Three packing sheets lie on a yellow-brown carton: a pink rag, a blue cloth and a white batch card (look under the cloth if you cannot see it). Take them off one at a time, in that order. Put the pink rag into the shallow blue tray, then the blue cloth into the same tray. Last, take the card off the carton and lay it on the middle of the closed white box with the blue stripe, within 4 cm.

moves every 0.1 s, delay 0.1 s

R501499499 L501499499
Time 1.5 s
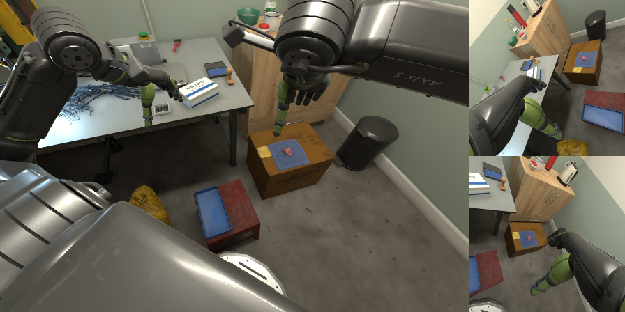C553 R531568328500600500547500588096t515488623i521606624m504606625r487607622l472604602e590528275 L457579344500600501454501411096t515512623i521394624m504394625r487393622l472396602e390576296

R504499496e503496497 L503505500
R509500492500498500500e509490491 L508515501
R515501486500497500500e516491486 L513527502
R521501482500497500500e523497483 L518537504
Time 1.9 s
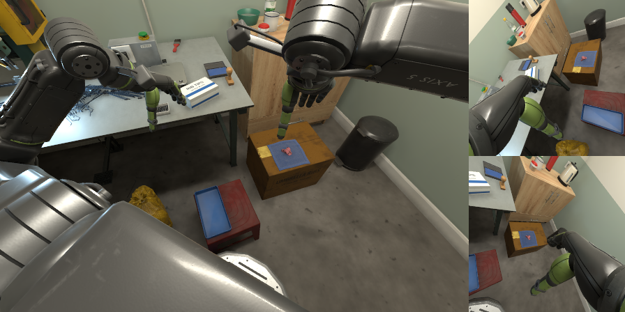C553 R534569326500600500545499589096t515488623i521606624m504606625r487607622l472604602e593526273 L459584345500600501454501411096t515512623i521394624m504394625r487393622l472396602e390577295

R524501480500496500500 L520543504
R524502480500495500500 L520544505
R523502480500495500500 L521543505
R523502480500496500500 L522542506
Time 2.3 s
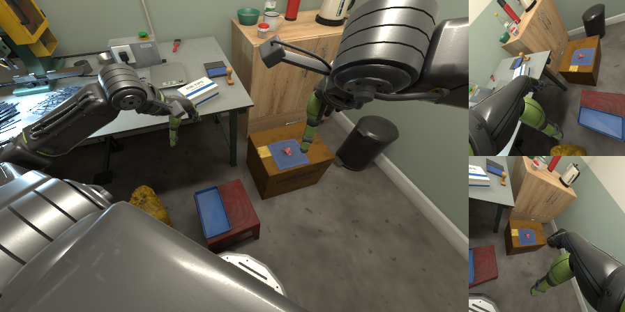C554 R543564317500600501541499591096t515488623i521606624m504606625r487607622l472604602e602520263 L467597348500600500453500412096t515512623i521394624m504394625r487393622l472396602e390573296

R524502480499496500500 L523540506e512518507
R524502479499496500500 L525537507e520531507
R524501479500496500500 L528534508e526537507
R523502480500496500500 L530531508
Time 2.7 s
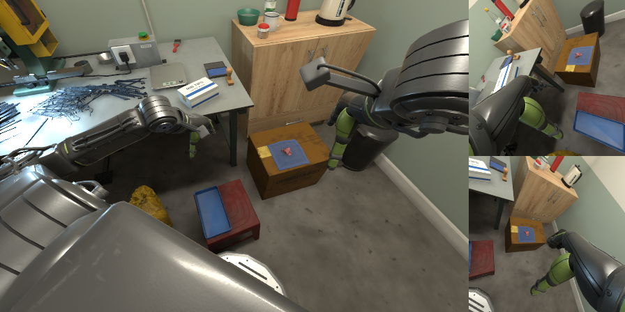C554 R553565308500600501535499594096t515488623i521606624m504606625r487607622l472604602e613523253 L477615351500600500453500412096t515512623i521394624m504394625r487393622l472396602e395581299

R523502480499495501500 L532528508501501499500
R523502479499495501500 L533526509502502499500
R523501479500496500500e519514468 L535523510503503498500
R524501480500496500500e517516467 L537520510504503498500
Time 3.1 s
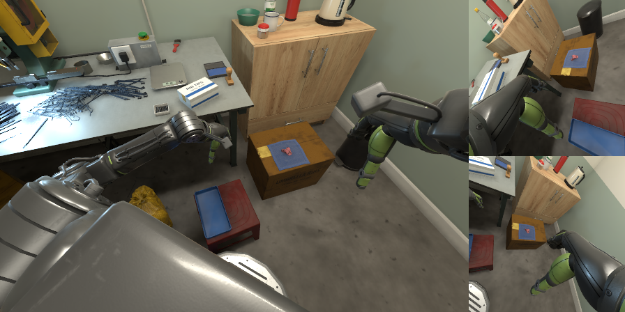C554 R563566299500600500529500596096t515488623i521606624m504606625r487607622l472604602e622527239 L491627355501600501451501413096t515512623i521394624m504394625r487393622l472396602e408595302

R524502480500496500500 L539517511504503498500
R523502480500496500500 L541514512503503498500
R522502480500496500500 L543511513503503498500
R523501480500495500500 L545509513503503498500
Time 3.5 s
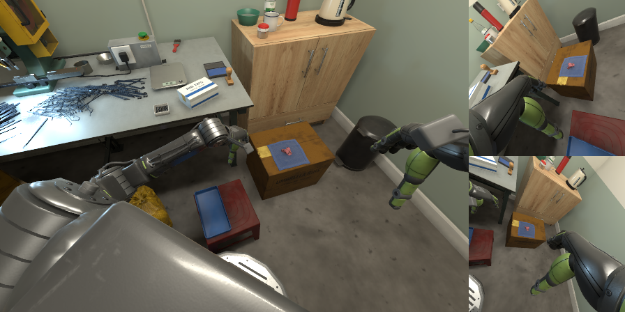C554 R573567291500600500523500597096t515488623i521606624m504606625r487607622l472604602e628533224 L508635360504600505447506415096t515512623i521394624m504394625r487393622l472396602e423604305

R523501480499495500500 L546508513504504497500
R522502480500496500500 L546508513504504497500
R522502480500496500500 L545508514503503498500
R522501480500496500500 L545507514503503498500
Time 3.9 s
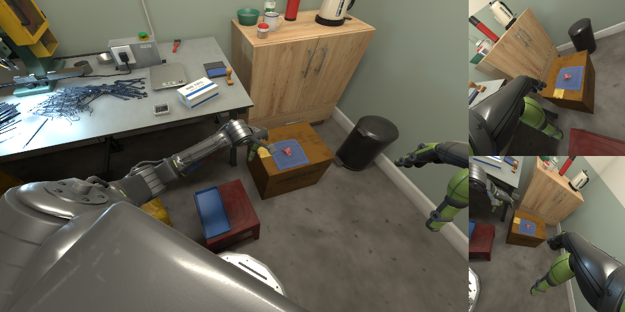C554 R582568282500600501516499599096t515488623i521606624m504606625r487607622l472604602e630538206 L528639366507599510443512419096t515512623i521394624m504394625r487393622l472396602e441608308

R522501481500496500500 L545507514503503498500
R522501481500496500500 L545508514504503497500
R519501483500496500500 L538507512503503497500
R513501487500497500500 L528504509502502498500
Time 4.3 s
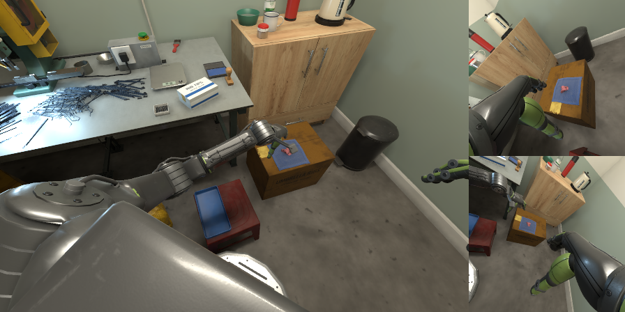C553 R591575278500600500509500600096t515488623i521606624m504606625r487607622l472604602e627548193 L545649376510599513440517422096t515512623i521394624m504394625r487393622l472396602e457613313

R506500493 L515501505
R501499497 L505500502501500499500
hold
hold
